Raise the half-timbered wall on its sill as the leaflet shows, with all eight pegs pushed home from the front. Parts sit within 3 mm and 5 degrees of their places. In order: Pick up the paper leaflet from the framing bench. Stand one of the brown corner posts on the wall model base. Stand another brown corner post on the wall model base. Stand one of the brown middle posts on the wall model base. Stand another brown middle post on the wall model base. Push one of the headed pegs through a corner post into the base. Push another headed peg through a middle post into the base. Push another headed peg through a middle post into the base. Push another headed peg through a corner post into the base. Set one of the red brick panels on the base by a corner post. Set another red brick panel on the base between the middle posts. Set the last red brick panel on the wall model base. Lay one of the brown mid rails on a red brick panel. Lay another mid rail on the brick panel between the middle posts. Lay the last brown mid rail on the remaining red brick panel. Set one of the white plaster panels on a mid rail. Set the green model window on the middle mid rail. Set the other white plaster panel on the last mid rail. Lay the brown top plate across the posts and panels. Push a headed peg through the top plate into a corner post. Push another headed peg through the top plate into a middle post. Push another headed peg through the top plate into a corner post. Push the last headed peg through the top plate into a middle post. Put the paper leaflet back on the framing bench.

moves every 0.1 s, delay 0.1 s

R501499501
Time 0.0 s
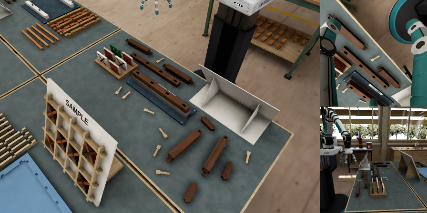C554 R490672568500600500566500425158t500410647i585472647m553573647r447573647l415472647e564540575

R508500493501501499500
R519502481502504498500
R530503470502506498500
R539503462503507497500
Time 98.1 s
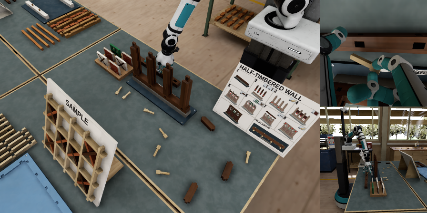C554 R501732485482598503492502400058t500422647i512494645m487483593r491509644l388464630e560580482

R552503472505464506500
R553504475506464505500
R552503476507462504500
R549502477506460504500
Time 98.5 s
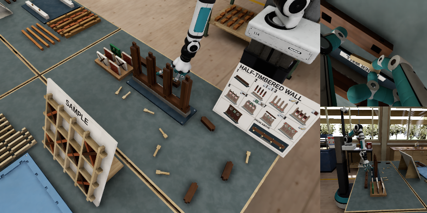C554 R523734472472596497544510411058t500422647i512494645m487483593r491509644l388464630e563574475

R544501476506459504500
R539500474506459503500
R531499471505459503500
R523499468505460503500
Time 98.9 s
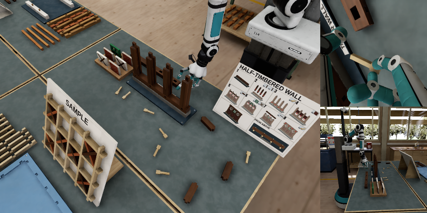C554 R542734460471595489586521455058t500422647i512494645m487483593r491509644l388464630e565573468

R512497465505462503500
R502496463505467503500
R493497469503480502500
R487498479500493501500
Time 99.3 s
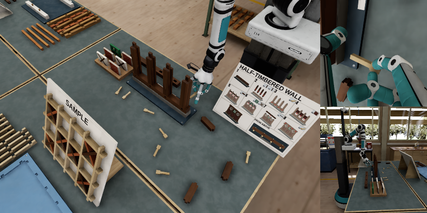C554 R548733444475595481596527510058t500422647i512494645m487483593r491509644l388464630e568572458

R488499488
R492499493
R496499497
hold
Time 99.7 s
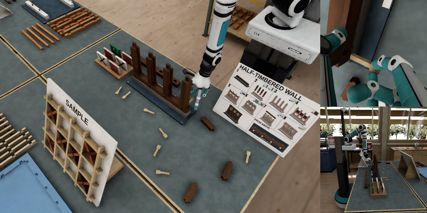C554 R543733437475595480595528516058t500422647i512494645m487483593r491509644l388464630e569573454

hold
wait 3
R500500502
hold
hold
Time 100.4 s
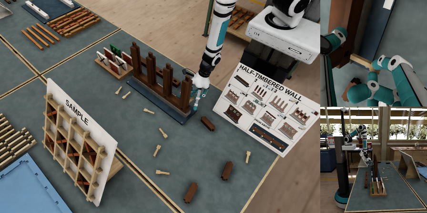C554 R542733437475595480595528516058t500422647i512494645m487483593r491509644l388464630e569573454

hold
R500499499
R498499497498500501500
R496499495
R495500495
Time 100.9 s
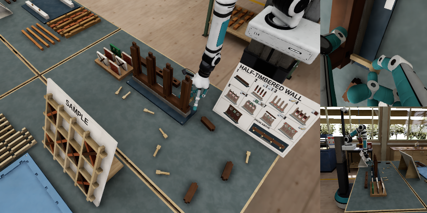C554 R542733437475594479594529516058t500422647i512494645m487483593r491509644l388464630e569573454

R494499494
R494499493499500501500
R493499492495500504500
R492500492492500507500
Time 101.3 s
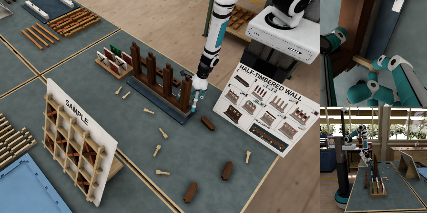C554 R539733434474594478594530515058t500422647i512494645m487483593r491509644l388464630e569574453

R492500492491500508500
R493500492492500507500
R494500493495500505500
R494499494
